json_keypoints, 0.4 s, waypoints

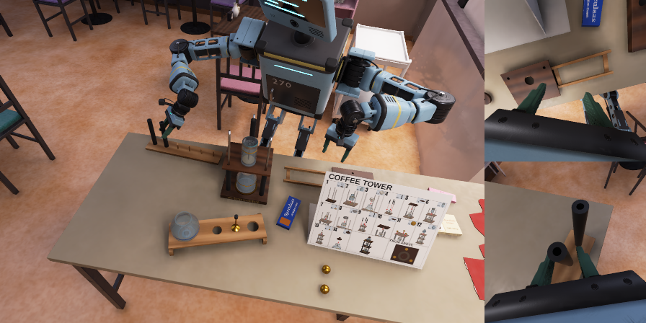R 514 -472 104, 47 -44 -77, -68 -74 1, 42. L 378 279 190, 2 0 -100, -25 -97 0, 72. Base. Camera 1260 225 993, -62 -24 -74, -41 91 5
{"right": {"points": [457.3, -419.3, 196.4, 534.6, -448.8, 104.1, 492.5, -494.6, 104.5]}, "left": {"points": [375.0, 279.7, 309.8, 366.4, 234.8, 189.7, 389.0, 323.9, 189.9]}, "base": [0.0, 0.0, 0.000]}

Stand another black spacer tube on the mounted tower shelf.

{"right": {"points": [457.4, -419.4, 196.2, 524.5, -459.9, 104.0, 502.7, -483.7, 104.2]}, "left": {"points": [375.0, 279.7, 309.7, 366.4, 234.8, 189.6, 389.0, 323.9, 189.9]}}
